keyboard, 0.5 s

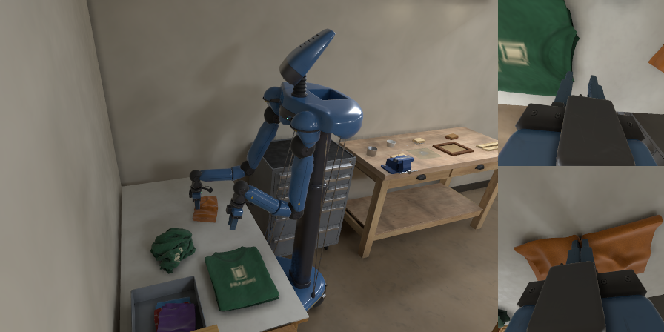R -285 1187 1639, 0 100 0, -9 0 100, 6. L -55 1043 1288, -19 98 -5, -25 0 97, 32. Base. Camera 1206, 1 48 88, 100 -3 0

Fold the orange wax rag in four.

R> d2 r7 x1
